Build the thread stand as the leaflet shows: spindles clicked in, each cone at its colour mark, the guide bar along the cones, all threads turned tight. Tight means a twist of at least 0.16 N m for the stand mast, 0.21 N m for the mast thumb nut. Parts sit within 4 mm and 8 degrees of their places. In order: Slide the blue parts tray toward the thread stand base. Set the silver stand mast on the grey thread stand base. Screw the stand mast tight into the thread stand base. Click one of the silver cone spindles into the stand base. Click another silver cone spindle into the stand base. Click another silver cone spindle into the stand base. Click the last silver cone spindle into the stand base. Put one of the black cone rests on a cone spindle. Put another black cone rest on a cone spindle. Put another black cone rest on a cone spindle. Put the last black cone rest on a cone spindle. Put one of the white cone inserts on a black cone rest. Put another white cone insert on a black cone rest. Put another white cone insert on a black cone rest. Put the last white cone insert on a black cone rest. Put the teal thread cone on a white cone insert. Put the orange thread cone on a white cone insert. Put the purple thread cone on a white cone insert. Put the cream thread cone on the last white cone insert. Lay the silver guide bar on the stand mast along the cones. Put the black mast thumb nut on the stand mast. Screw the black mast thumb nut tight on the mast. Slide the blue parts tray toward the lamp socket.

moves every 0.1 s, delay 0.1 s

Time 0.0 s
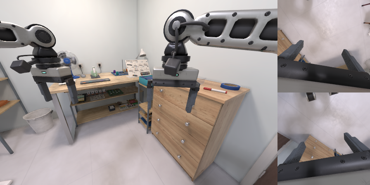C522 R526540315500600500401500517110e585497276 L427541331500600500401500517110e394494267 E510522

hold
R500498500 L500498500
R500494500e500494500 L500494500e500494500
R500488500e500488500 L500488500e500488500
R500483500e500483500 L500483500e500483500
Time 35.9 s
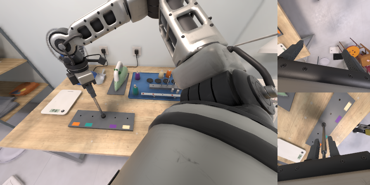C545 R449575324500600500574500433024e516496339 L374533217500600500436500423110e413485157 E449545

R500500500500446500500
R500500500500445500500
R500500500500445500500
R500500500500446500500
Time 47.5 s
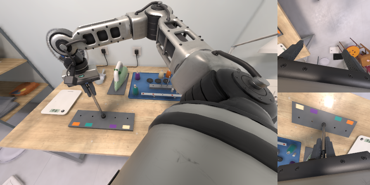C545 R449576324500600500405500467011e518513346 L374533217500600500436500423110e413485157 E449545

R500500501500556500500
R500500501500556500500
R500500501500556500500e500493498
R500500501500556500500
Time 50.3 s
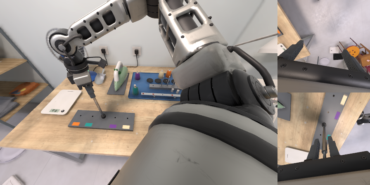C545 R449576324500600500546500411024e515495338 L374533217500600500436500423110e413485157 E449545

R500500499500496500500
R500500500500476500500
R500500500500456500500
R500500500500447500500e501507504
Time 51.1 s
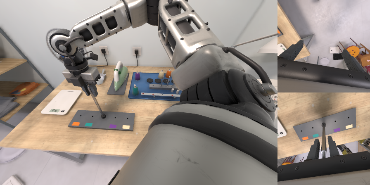C545 R449576324500600500600500499024e516500341 L374533217500600500436500423110e413485157 E449545

R500500500500446500500e501507503
R500500500500446500500
R500500500500445500500
R500500500500445500500e500506502
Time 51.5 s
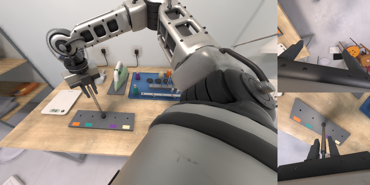C545 R449576324500600500568500573024e517504343 L374533217500600500436500423110e413485157 E449545

R500500500500445500500
R500500500500445500500
R500500500500446500500
R500500500500446500500e502504502
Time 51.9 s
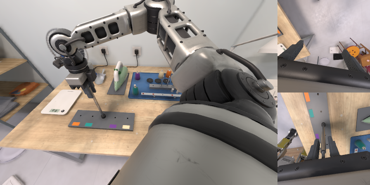C545 R449576324500600500492500600024e517507344 L374533217500600500436500423110e413485157 E449545

R500500500500445500500
R500501500499445500500
R500501500499446500500
R500500500500446500500e500504501
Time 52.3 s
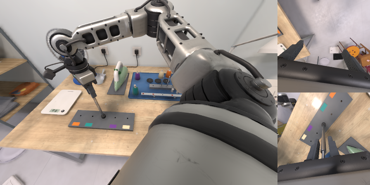C545 R449576324500600500421500561024e517510345 L374533217500600500436500423110e413485157 E449545

R500499500500445500500
R500500500500445500500
R500501500500446500500e501503501
R500500500500446500500
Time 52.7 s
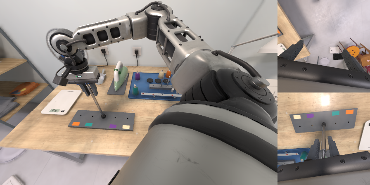C545 R449576324500600500402500483024e518513346 L374533217500600500436500423110e413485157 E449545

R500499500500445500500
R500500500500445500500
R500501500500445500500e501503501
R500500500500445500500
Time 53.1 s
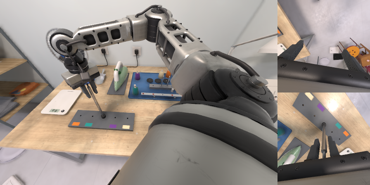C545 R449576324500600500447500415024e518515346 L374533217500600500436500423110e413485157 E449545

R500500500500449500500
R500500500500469500500
R500500500500490500500
hold
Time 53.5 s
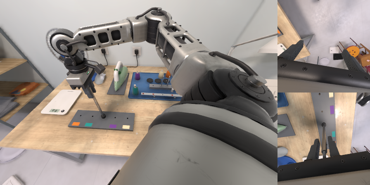C545 R449576324500600500503500400024e518516346 L374533217500600500436500423110e413485157 E449545

R500500500500500500476
hold
hold
hold
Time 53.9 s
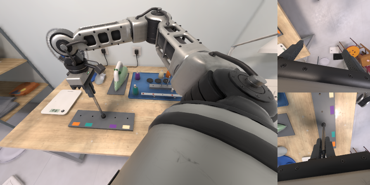C545 R449576324500600500503500400011e518516346 L374533217500600500436500423110e413485157 E449545

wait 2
R500500501500523500500
R500500501500546500500e500494499
R500500501500555500500
R500500501500556500500
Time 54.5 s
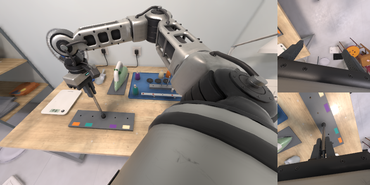C545 R449576324500600500461500408011e518515346 L374533217500600500436500423110e413486157 E449545

R500500501500555500500
R500500501500555500500e499493498
R500500501500556500500
R500500501500556500500
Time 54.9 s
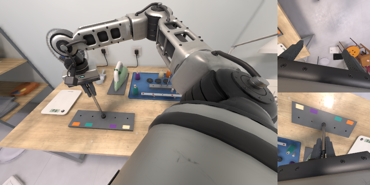C545 R449576324500600500405500467011e518513346 L374533217500600500436500423110e413485157 E449545

R500500501500555500500
R500500501500555500500e499493498
R500500501500556500500
R500500501500556500500
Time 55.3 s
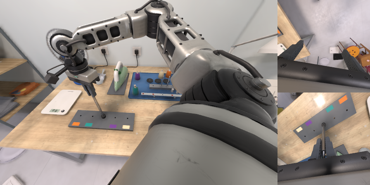C545 R449576324500600500412500548011e517511345 L374533217500600500436500423110e413485157 E449545

R500500501500555500500
R500500501500555500500e499492497
R500500501500555500500
R500500501500555500500
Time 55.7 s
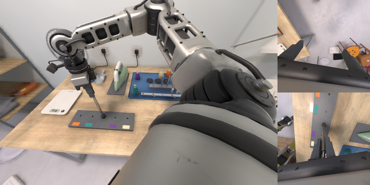C545 R449576324500600500477500597011e517508344 L374533217500600500436500423110e413485157 E449545

R500500501500556500500
R500500501500556500500e499491497
R500500501500555500500
R500500501500555500500
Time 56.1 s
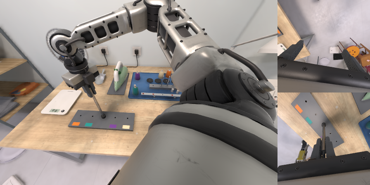C545 R449576324500600500556500583011e517506343 L374533217500600500436500423110e413485157 E449545

R500500501500555500500
R500500501500555500500e499490496
R500500501500556500500
R500500501500556500500
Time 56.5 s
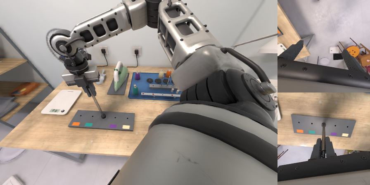C545 R449576324500600500599500514011e517502342 L374533217500600500436500423110e413485157 E449545

R500500501500555500500
R500500501500555500500
R500500501500555500500e497488493
R500500501500551500500
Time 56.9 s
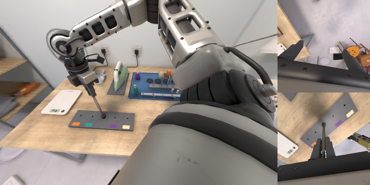C545 R449576324500600500577500436011e516499341 L374533217500600500436500423110e413485157 E449545

R500500501500533500500
hold
hold
hold
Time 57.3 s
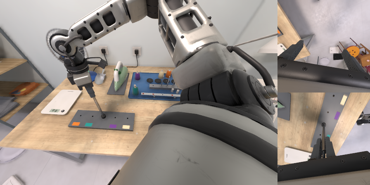C545 R449576324500600500547500412011e515496339 L374533217500600500436500423110e413485157 E449545

R500500501500500500513
hold
hold
hold
R500500499500488500500
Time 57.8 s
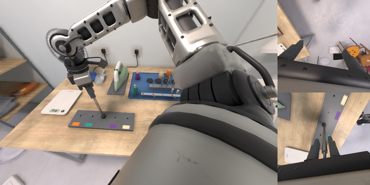C545 R449576324500600500547500412024e515496339 L374533217500600500436500423110e413485157 E449545

R500500499500466500500
R500500500500450500500
R500500500500446500500
R500500500500446500500
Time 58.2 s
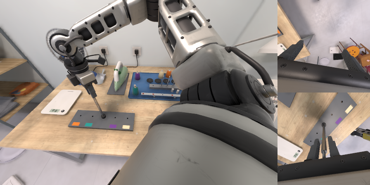C545 R449576324500600500581500441024e516498340 L374533217500600500436500423110e413485157 E449545

R500501500500445500500e501507503
R500500500500445500500
R500500500500445500500
R500500500500446500500
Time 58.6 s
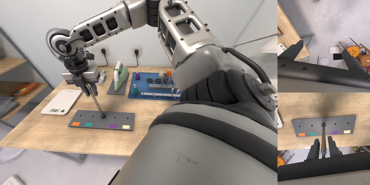C545 R449576324500600500598500520024e516502342 L374533217500600500436500423110e413485157 E449545

R500500500500446500500
R500500500500445500500e501505502
R500500500500445500500
R500500500500446500500
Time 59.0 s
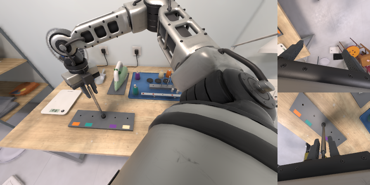C545 R449576324500600500552500586024e517505343 L374533217500600500436500423110e413485157 E449545

R500500500500446500500
R500501500500445500500e501505502
R500500500500445500500
R500500500500446500500
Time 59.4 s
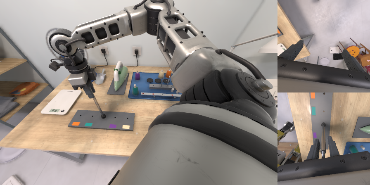C545 R449576324500600500471500596024e517508344 L374533217500600500436500423110e413485157 E449545

R500500500499446500500
R500500500499445500500e500503501
R500500500500445500500
R500500500500445500500
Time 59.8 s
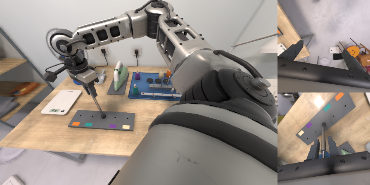C545 R449576324500600499410500543024e518511345 L374533217500600500436500423110e413485157 E449545

R500501500500446500500
R500500500500446500500
R500500500500445500500e499502500
R500500500500445500500
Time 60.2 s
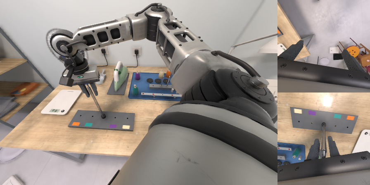C545 R449576324500600500412500453024e518514346 L374533217500600500436500423110e413485157 E449545

R500500500500445500500
R500500500500446500500
R500500500500446500500e499501500
R500500500500458500500
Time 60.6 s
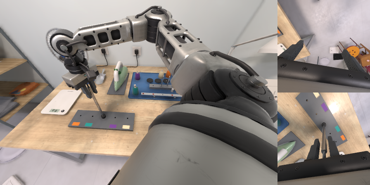C545 R449576324500600500465500406024e518515346 L374533217500600500436500423110e413485157 E449545

R500500500500480500500
R500500500500495500500
hold
R500500500500500500476
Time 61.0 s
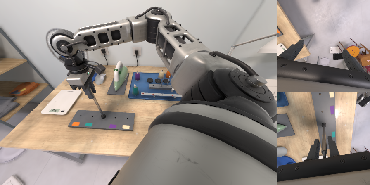C545 R449576324500600500503500400024e518515346 L374533217500600500436500423110e413485157 E449545

hold
hold
hold
hold
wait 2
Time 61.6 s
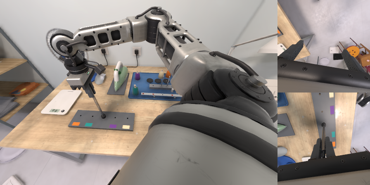C545 R449576324500600500503500400011e518516346 L374533217500600500436500423110e413485157 E449545

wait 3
R500500501500522500500
R500500501500545500500
R500500501500553500500
R500500501500553500500e501494499
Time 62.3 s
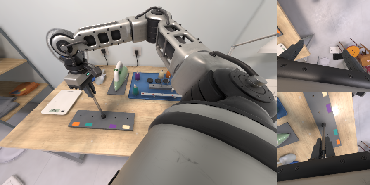C545 R449576324500600500471500404011e518515346 L374533217500600500436500423110e413485157 E449545

R500500501500553500500
R500500501500553500500
R500500501500554500500
R500500501500554500500e498494498
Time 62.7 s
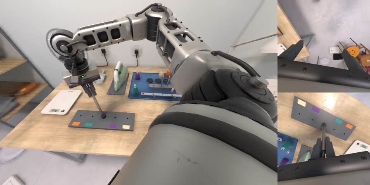C545 R449576324500600500411500454011e518514346 L374533217500600500436500423110e413485157 E449545

R500500501500553500500
R500500501500553500500
R500500501500554500500
R500500501500554500500e500492498
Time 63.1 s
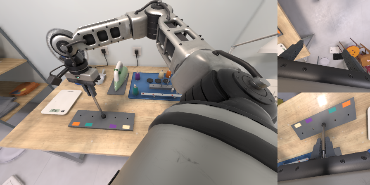C545 R449576324500600500405500532011e518512345 L374533217500600500436500423110e413485157 E449545

R500500501500553500500
R500500501500553500500
R500500501500554500500
R500500501500554500500e498493497
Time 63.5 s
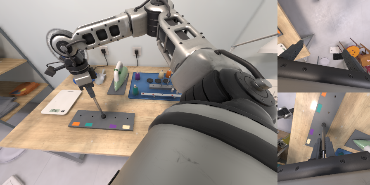C545 R449576324500600500457500590011e517509345 L374533217500600500436500423110e413485157 E449545

R500500501500553500500
R500500501500553500500
R500500501500553500500
R500500501500554500500e499491497
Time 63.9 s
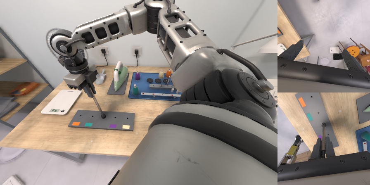C545 R449576324500600500535500594011e517507344 L374533217500600500436500423110e413485157 E449545

R500500501500554500500
R500500501500554500500
R501500500500553500500
R501500500500549500500e499491496
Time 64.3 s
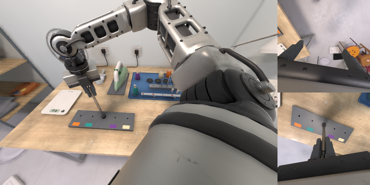C545 R449577324500600500592500539011e517504343 L374533217500600500436500423110e413485157 E449545

R500500500500531500500
R500500500
R500500500499502500500
hold
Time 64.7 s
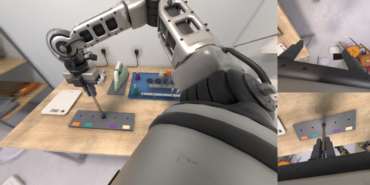C545 R449576324500600500600500494011e516501342 L374533217500600500436500423110e413485157 E449545

hold
R500500499500500500513
hold
hold
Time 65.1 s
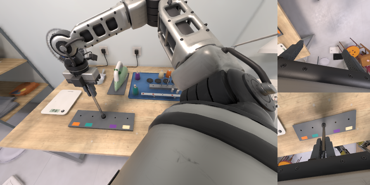C545 R449576324500600500600500493011e516501341 L374533217500600500436500423110e413485157 E449545

hold
hold
R500500500
hold
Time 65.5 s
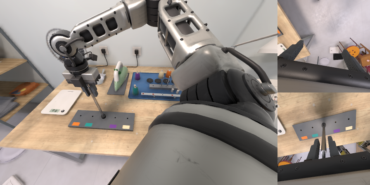C545 R449576324500600500600500493024e516501341 L374533217500600500436500423110e413485157 E449545

hold
R501493508
R502487518
R507488532501500500500
R515494543502500500500
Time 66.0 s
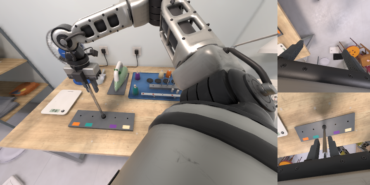C545 R450573330500600500600500493024e518501342 L374533217500600500436500423110e413485157 E449545

R526499544503500500500
R535502540503500500500
R543506533e543516507
R547509528502500499500e547519505
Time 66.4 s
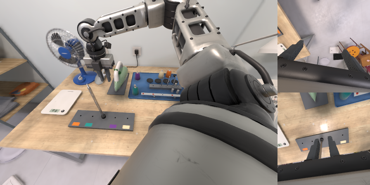C545 R463573348500600504600500493024e531504345 L374533217500600500436500423110e413485157 E449545

R548510526503500499500e547519501
R548510525503500500500e547525498
R548510525502500500500
R548510526502500499500
